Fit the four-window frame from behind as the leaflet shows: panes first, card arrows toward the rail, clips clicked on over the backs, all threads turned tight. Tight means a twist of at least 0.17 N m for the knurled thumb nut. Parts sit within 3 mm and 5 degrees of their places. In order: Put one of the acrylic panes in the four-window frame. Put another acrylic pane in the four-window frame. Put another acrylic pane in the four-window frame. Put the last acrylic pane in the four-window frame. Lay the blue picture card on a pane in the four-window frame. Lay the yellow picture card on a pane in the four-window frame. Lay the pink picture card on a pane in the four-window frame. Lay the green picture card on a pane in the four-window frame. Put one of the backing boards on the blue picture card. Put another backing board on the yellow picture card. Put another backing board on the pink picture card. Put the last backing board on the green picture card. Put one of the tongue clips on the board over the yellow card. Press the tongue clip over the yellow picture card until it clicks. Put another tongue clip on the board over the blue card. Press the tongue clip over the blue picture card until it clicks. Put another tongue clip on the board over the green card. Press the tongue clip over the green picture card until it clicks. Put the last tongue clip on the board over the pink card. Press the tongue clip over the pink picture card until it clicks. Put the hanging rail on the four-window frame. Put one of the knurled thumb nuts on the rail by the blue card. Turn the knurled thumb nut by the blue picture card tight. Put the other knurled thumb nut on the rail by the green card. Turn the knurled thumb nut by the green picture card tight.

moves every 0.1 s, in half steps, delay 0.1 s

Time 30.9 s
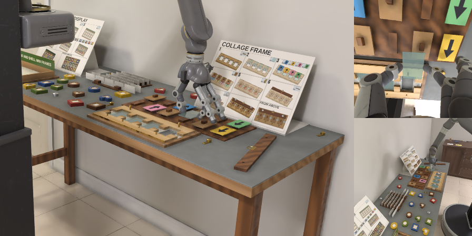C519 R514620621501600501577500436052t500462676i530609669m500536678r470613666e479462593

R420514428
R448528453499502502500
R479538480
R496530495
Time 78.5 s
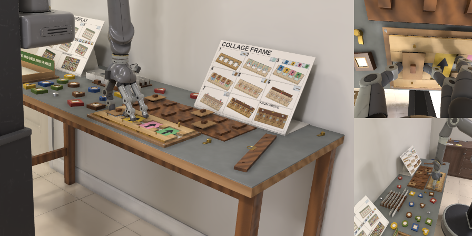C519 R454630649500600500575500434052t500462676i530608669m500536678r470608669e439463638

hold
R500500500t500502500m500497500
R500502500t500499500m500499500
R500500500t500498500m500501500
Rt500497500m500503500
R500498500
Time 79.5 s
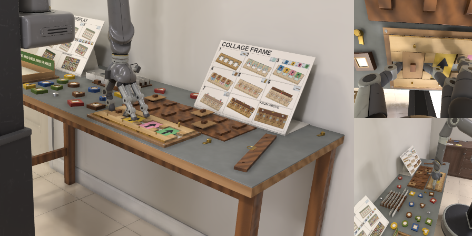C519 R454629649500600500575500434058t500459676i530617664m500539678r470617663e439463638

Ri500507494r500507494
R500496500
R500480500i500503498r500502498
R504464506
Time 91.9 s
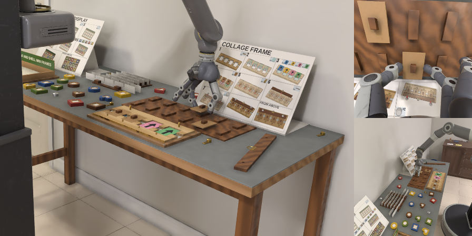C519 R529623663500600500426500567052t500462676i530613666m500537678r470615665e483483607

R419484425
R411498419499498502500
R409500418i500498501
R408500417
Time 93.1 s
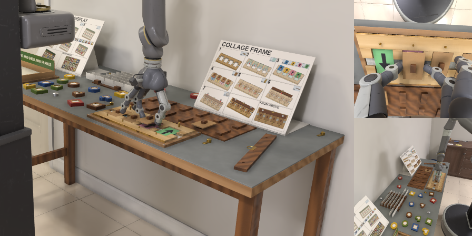C519 R484627623500600500425500566052t500462676i530607670m500537678r470608669e472461606

hold
hold
hold
R503504499
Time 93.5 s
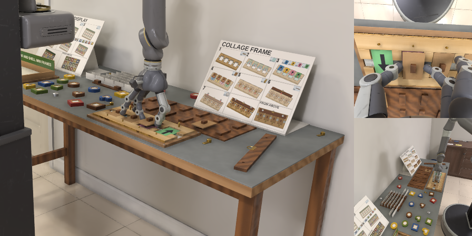C519 R484628623500600500425500566052t500462676i530607670m500537678r470608669e472462606

R503508499
R501508498
R500506500
hold
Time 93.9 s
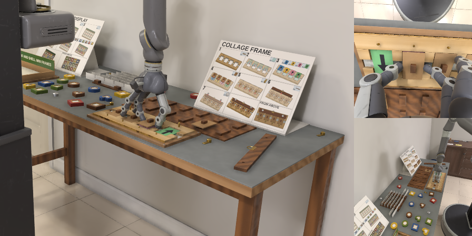C519 R484629622500600500425500566052t500462676i530607670m500537678r470608669e473463607

R500502500
hold
hold
hold
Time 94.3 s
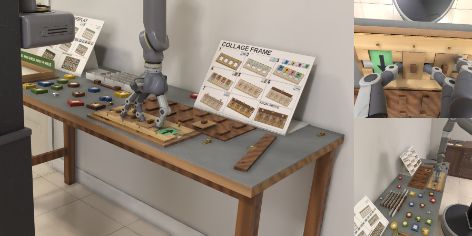C519 R484630622500600500425500566052t500462676i530607670m500537678r470608669e473464607

R500496500
R501496498
hold
hold
R500502500
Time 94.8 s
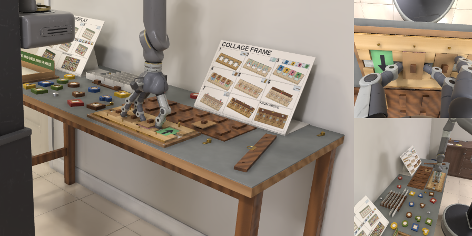C519 R485629622500600500425500566052t500462676i530607670m500537678r470608669e473463607

hold
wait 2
R500502500t500502500m500497500
Rt500501500m500499500
Rt500498500m500501500
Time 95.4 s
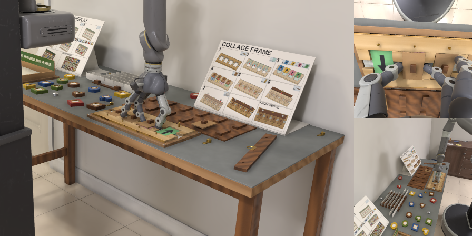C519 R485630622500600500425500566052t500462676i530607670m500537678r470608669e473464607

R500498500t500497500m500503500
R500496500
Rt500498500i500503498m500501500r500503498
Rt500498500i500510493r500510494
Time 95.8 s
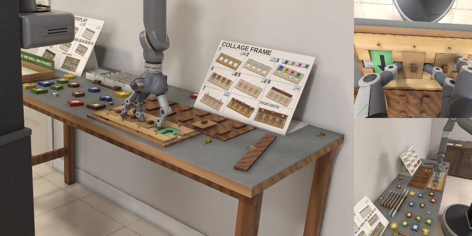C519 R485629622500600500425500566057t500460676i530607669m500540678r470608669e473463607

Ri500512491r500511492
Ri500511492r500511492
Ri500508494m500501500r500507494
Rt500504500i500506495m500496500r500506495
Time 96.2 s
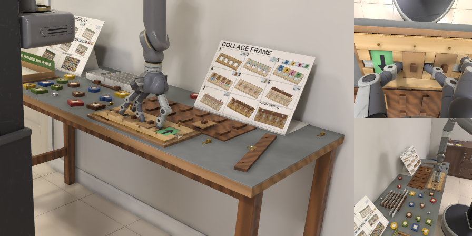C519 R485629622500600500425500566058t500458676i530619661m500540678r470619662e473463607

Rm500495500
Rt500505500m500495500r500503497
Rt500500501m500499500
Rt500502500i500497503m500495499r500500499
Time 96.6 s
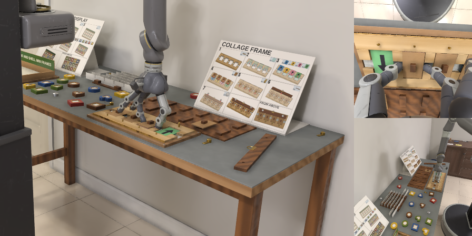C519 R485629622500600500425500566052t500462676i530625657m500536678r470622659e473463607

Ri500494505r500498502
Rt500504499i500493506m500494499r500497503
R502500501i500492506r500497502
R503502504t500504499i500492506
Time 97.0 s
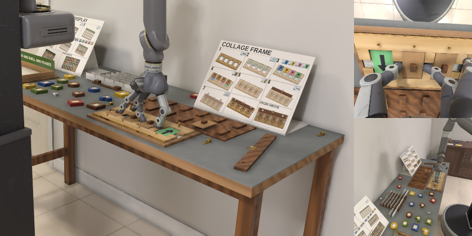C519 R485629622500600500425500566050t500462676i530619662m500535678r470618663e473463607

Ri500492506m500495499r500497502
Ri500493505m500495499r500495504
R502500501t500503500r500494504
Rr500496502
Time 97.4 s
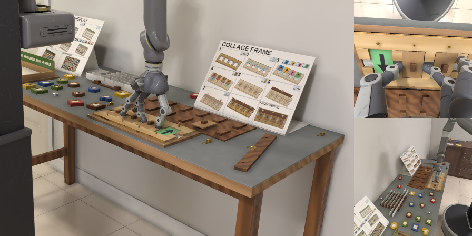C519 R485629623500600500425500566047t500463675i530610669m500534678r470613666e473464606

hold
R500502500r500497501
hold
hold
Rt500501500m500498500r500501500
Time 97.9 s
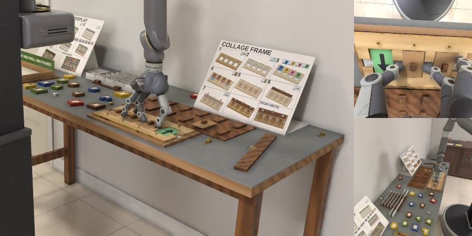C519 R485629623500600500425500566047t500464676i530608669m500534678r470608669e473463606

R500504500t500501500m500500501r500502499
Rt500498500m500502500
R500502500t500497500m500503500
R500500500t500495500m500503500
R500498500m500503500
Rt500496500
hold
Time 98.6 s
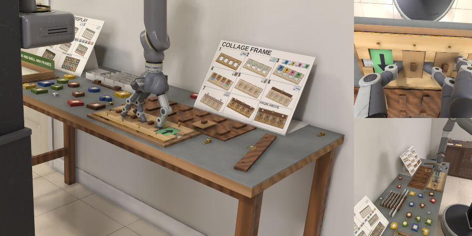C519 R485629623500600500425500566054t500460676i530608669m500538678r470609668e473463606

Rt500499500
hold
R500496500
R500482500
R506466501i500505496r500505497
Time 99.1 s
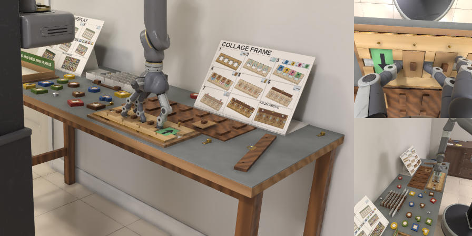C519 R485628623500600500425500566057t500458676i530608669m500539678r470609668e473463606

R535460507i500511492m500501500r500510493
R566462516i500513491r500511492
R591478520t500499500i500510493r500509493
R605494522i500506495r500506495
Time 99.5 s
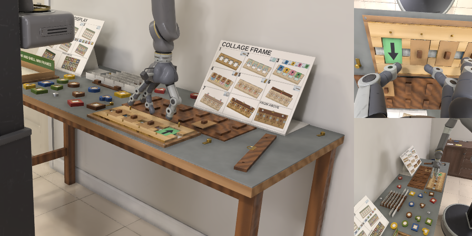C519 R498620625500600500425500566058t500458676i530622660m500540678r470620661e477459595

R609502524r500504497
R609500524i500502498r500503498
R604502521i500503497
R591504520
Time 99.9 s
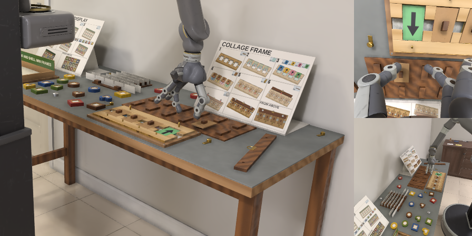C519 R519620630499600500425500566059t500458676i530622659m500540678r470625657e483467589

R562514514501498498500
R534522508i500504496
R514518503
R504508502
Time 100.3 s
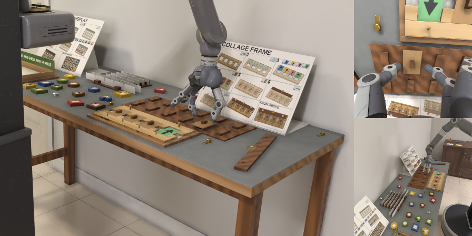C519 R531624632499600500424500565059t500458676i530622659m500540678r470625657e489478588

hold
hold
R498500499
hold
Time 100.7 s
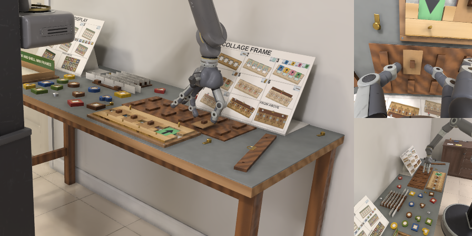C519 R531624632500600500424500566059t500458676i530622659m500540678r470625657e488478588

R500502500
R500510500500502500500
R501520498
R501526498
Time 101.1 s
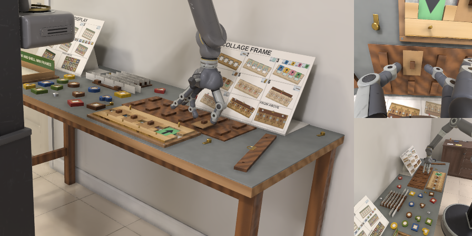C519 R531626632500600500425500566059t500458676i530622659m500540678r470625657e489478589

R500524500
R500516500
R500508500
hold
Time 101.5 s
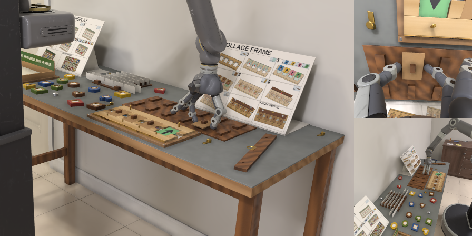C519 R532630632500600500425500566059t500458676i530622659m500540678r470625657e490482589

hold
Rt500505500i500503497m500495500
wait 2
Rt500501500i500503497m500500501
Rt500502500i500502498m500496500r500499501
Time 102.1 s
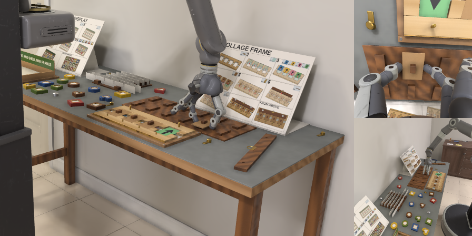C519 R532630632500600500425500566053t500461676i530621660m500537678r470625657e490482589

Rt500503500i500499501m500495499r500495504
R498490499i500497502m500494499r500494506
R498468499t500504499i500497502r500494505
R480454486i500497502r500494505
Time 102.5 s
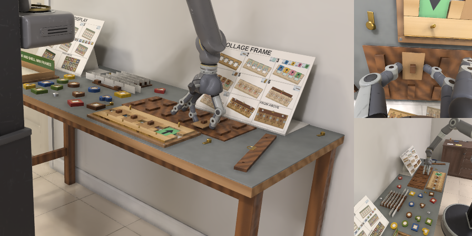C519 R531629632500600500425500566052t500461676i530619662m500536678r470621661e490482589

R448454462i500494504r500496503
R420468441i500493505
R408486430
R404500429i500495503m500494499
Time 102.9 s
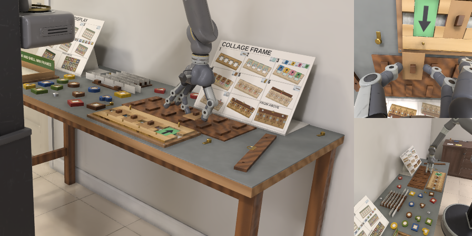C519 R518620622500600500425500566051t500462676i530612667m500536678r470612667e483465585

R406510429
R426522447
R461536471
R487536491
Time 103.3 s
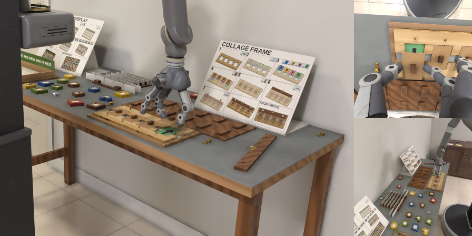C519 R501623610501600500425500566051t500461676i530608670m500536678r470612668e480460586

R499520497
R500506500
hold
hold
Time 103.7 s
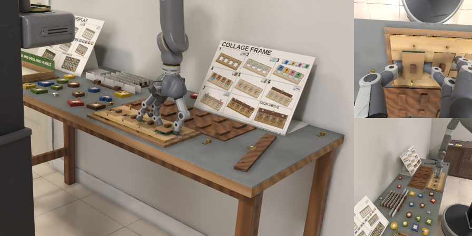C519 R500628609500600500425500566051t500461676i530607670m500536678r470612668e482464589

hold
R501504498
R501508498
R500508500
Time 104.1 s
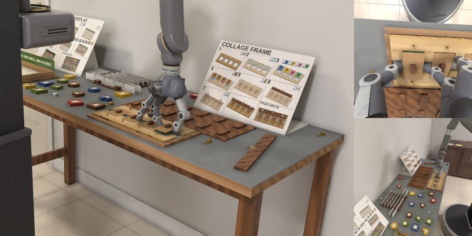C519 R500628609500600500425500566051t500461676i530607670m500536678r470612668e482464589

R500504500
R498502499
R498502499
hold
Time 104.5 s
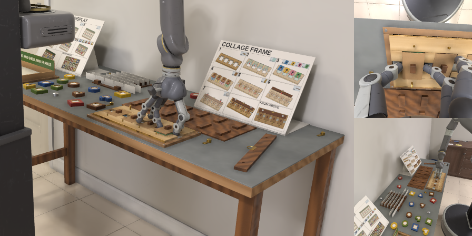C519 R500629609500600500425500566051t500461676i530607670m500536678r470612668e482465589

hold
R500500500
hold
Rt500503500m500496499r500502498
Rt500501500m500498500r500501499
R500502500t500499500m500501500r500501500
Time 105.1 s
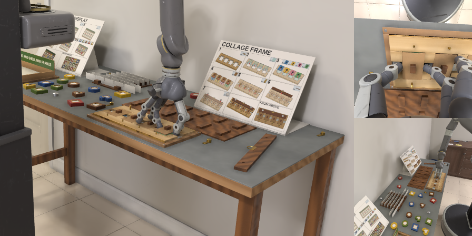C519 R500630609500600500425500566052t500461676i530607670m500536678r470609669e482465590

Rt500498500m500502500
R500498500t500497500m500503500
Rr500501499
R498498499i500507495r500506496
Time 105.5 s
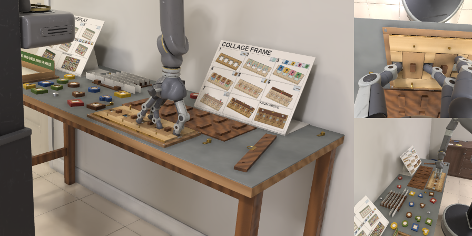C519 R500629609500600500425500566057t500459676i530607670m500539678r470611668e482465589

R500498500i500512492r500510493
Ri500512492m500501500r500510492
Ri500509493r500507494
Ri500505495
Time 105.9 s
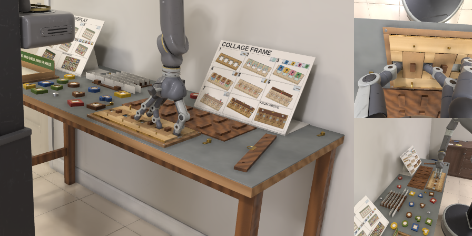C519 R500629609500600500425500566058t500458676i530621660m500540678r470620661e482465589

R500496500i500503497r500505496
R498480499
R498464499
R500456500i500505496
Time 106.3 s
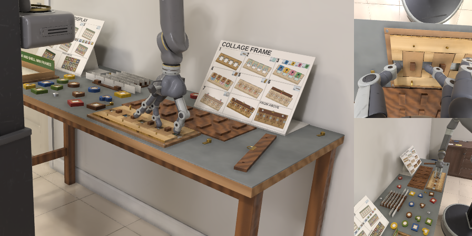C519 R500625609500600500425500566059t500458676i530621661m500540678r470624658e481461588

R500458500
R500474500
hold
R500500500
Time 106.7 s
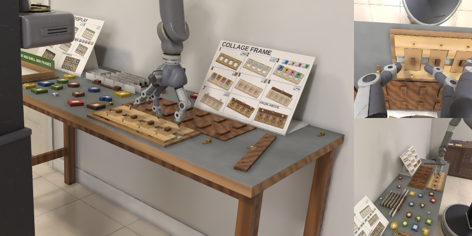C519 R500619609500600500425500566059t500458676i530625657m500540678r470625657e479457585

hold
Rt500499500
Rt500492503m500508502
Rt500476505m500524504
Rt500461503m500539502
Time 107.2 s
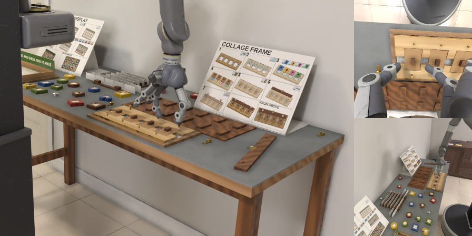C519 R500619609500600500425500566077t500450679i530625657m500550681r470625657e479457584

Rt500459498m500540498
Rm500527496
Rt500484495
hold
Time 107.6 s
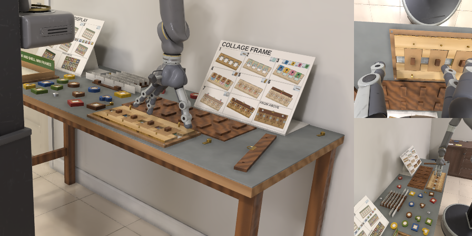C519 R500619609500600500425500566153t500412678i530625657m500588679r470625657e479457584

hold
R507500499500516500500t500502499m500496499
R515500497500538500500t500511500m500488500
R524500492502562501500t500512500
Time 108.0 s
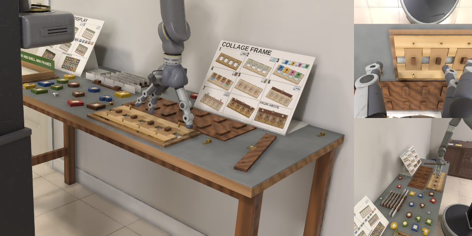C519 R501619608500600500431500573153t500411676i530625657m500587679r470625657e479457585

R532502490502582501500t500510499m500490499
R535502489502594501500t500508499m500490499
R537500490502596501500t500507500m500489500
R538500488502598501500t500506500m500488500
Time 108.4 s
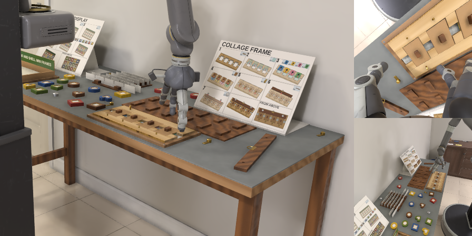C519 R508619606500600501489499599125t500424676i530625657m500572678r470625657e480458584

R537500490501598498500t500507500m500488500
R538502488501598498500t500507500m500488500
R537502490501598498500t500508500m500488500
R537500490501596498500t500508500m500488500
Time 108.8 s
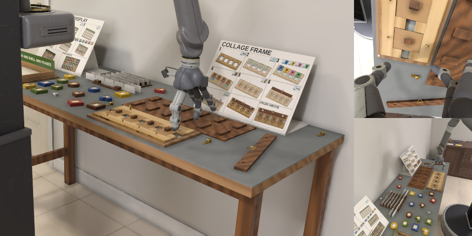C519 R516620603501600502561498579103t500431676i530625657m500557678r470625657e480459587

R537500490501596498500t500509500m500488495
R537502490501598498500t500509500m500488489
R538502488499598497500t500510500m500487483
R537500490499598497500t500510499m500489487
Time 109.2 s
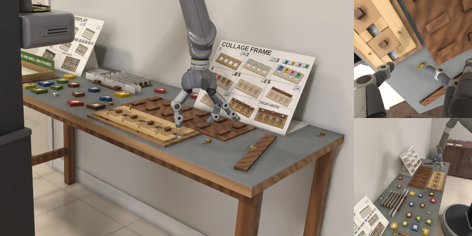C519 R525620601503600501599496514076t500441676i530625657m500540670r470625657e479462593

R536502491499596497500t500510499m500490493
R537506490499594497500t500511492m500490498
R534512490497586496500t500512487m500495499
R521526495497556496500t500512484m500495500
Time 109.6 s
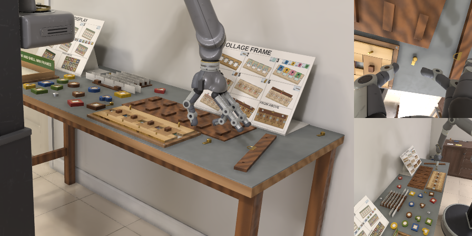C519 R533621598504600497583495444049t500454672i530625657m500527660r470625657e478467603

R508538497499524497500t500512488m500496500
R504528497500508500500t500509494
R501512498t500507498
R500502500t500505500
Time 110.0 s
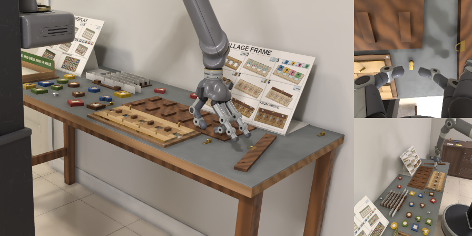C519 R535627598504600496570494429030t500469657i530625657m500522660r470625657e479475608

Rt500506501
Rt500504500i500498501m500498499r500499501
Rt500503500i500499500m500500501r500500499
Rt500500499i500499500m500498500r500499501
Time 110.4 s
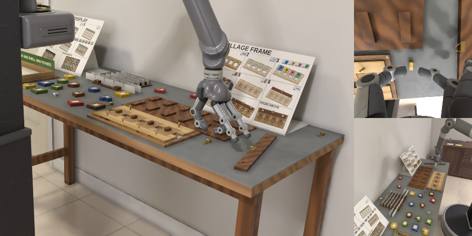C519 R535627598504600496570494429024t500474657i530623658m500522660r470624658e479475608

R499508502t500501500i500502499m500501500r500501499
R499518502m500501500
R498528499t500501501
R498534499
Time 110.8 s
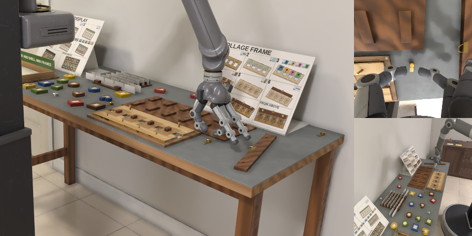C519 R535630598504600496570494429024t500475657i530625656m500522660r470624657e479477608

R500530500
R499522502
R499512502
R500506500
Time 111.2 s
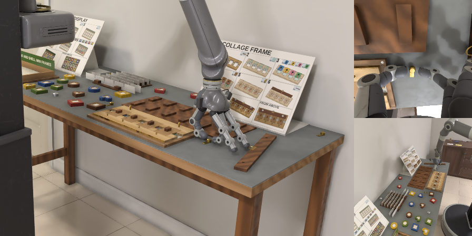C519 R535636598504600496570494429024t500475658i530625657m500522660r470625657e482482608

hold
R500502500
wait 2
Rt500504500m500496500
Rt500505500m500495500
Rm500495500
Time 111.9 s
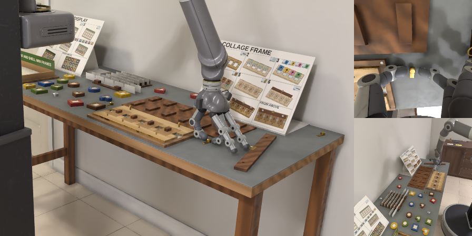C519 R535636598504600496570494429023t500476658i530625657m500522660r470625657e482482607

Rt500503500m500495500
R500500500t500503500m500495500
Rt500499500m500499499
Rt500500499i500497503m500497498r500495504
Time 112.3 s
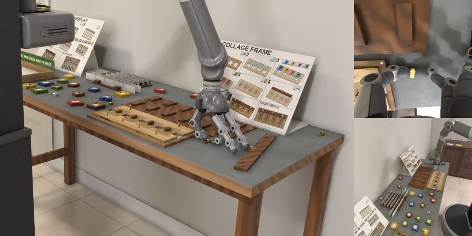C519 R535636598504600496570494429013t500480658i530625657m500516661r470625657e482482608

Ri500494505r500493506
R500498500t500502499i500492506m500496498r500492506
R500480500i500493505m500497499r500492506
R497456501500496500500i500492506r500492506
